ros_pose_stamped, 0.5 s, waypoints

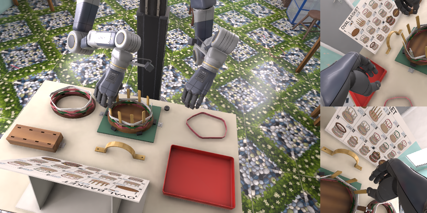R 473 -52 175, -4 -17 -99, 98 -21 0, 17, tips 15 31 124, 21 63 126, 4 63 125, -13 64 122, -28 66 109. L 433 238 217, 0 0 -100, -86 50 0, 17, tips 15 -31 124, 21 -63 126, 4 -63 126, -13 -64 121, -27 -66 109. Base. Camera 977 170 813, -63 -5 -77, -16 98 7
right_pose: {position: {x: 0.4728, y: -0.0521, z: 0.1752}, orientation: {x: 0.776, y: 0.624, z: -0.067, w: 0.054}}
right_gripper: {position: 0.0169}
right_thumb: {thumb_x: 0.0149, thumb_y: 0.0309, thumb_z: 0.1243}
right_index: {index_x: 0.0212, index_y: 0.0628, index_z: 0.1257}
right_middle: {middle_x: 0.0041, middle_y: 0.0627, middle_z: 0.1250}
right_ring: {ring_x: -0.0128, ring_y: 0.0639, ring_z: 0.1219}
right_little: {little_x: -0.0278, little_y: 0.0658, little_z: 0.1090}
left_pose: {position: {x: 0.4333, y: 0.2378, z: 0.2174}, orientation: {x: -0.498, y: 0.867, z: -0.001, w: 0.001}}
left_gripper: {position: 0.0174}
left_thumb: {thumb_x: 0.0148, thumb_y: -0.0307, thumb_z: 0.1243}
left_index: {index_x: 0.0209, index_y: -0.0631, index_z: 0.1255}
left_middle: {middle_x: 0.0041, middle_y: -0.0632, middle_z: 0.1255}
left_ring: {ring_x: -0.0128, ring_y: -0.0638, ring_z: 0.1211}
left_little: {little_x: -0.0275, little_y: -0.0657, little_z: 0.1094}
base: {forward: 0.0000, left: 0.0000, turn_left: 0.000}

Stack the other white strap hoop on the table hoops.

right_pose: {position: {x: 0.4729, y: -0.0532, z: 0.0768}, orientation: {x: 0.773, y: 0.628, z: -0.068, w: 0.054}}
right_gripper: {position: 0.0168}
right_thumb: {thumb_x: 0.0150, thumb_y: 0.0310, thumb_z: 0.1243}
right_middle: {middle_x: 0.0041, middle_y: 0.0627, middle_z: 0.1249}
right_ring: {ring_x: -0.0128, ring_y: 0.0640, ring_z: 0.1220}
right_little: {little_x: -0.0271, little_y: 0.0661, little_z: 0.1090}
left_pose: {position: {x: 0.4334, y: 0.2383, z: 0.2172}, orientation: {x: -0.498, y: 0.867, z: -0.001, w: 0.000}}
left_thumb: {thumb_x: 0.0147, thumb_y: -0.0307, thumb_z: 0.1248}
left_index: {index_x: 0.0208, index_y: -0.0635, index_z: 0.1253}
left_middle: {middle_x: 0.0041, middle_y: -0.0627, middle_z: 0.1254}
left_ring: {ring_x: -0.0128, ring_y: -0.0637, ring_z: 0.1211}
left_little: {little_x: -0.0272, little_y: -0.0655, little_z: 0.1087}
base: {forward: 0.0001, left: 0.0000, turn_left: 0.000}
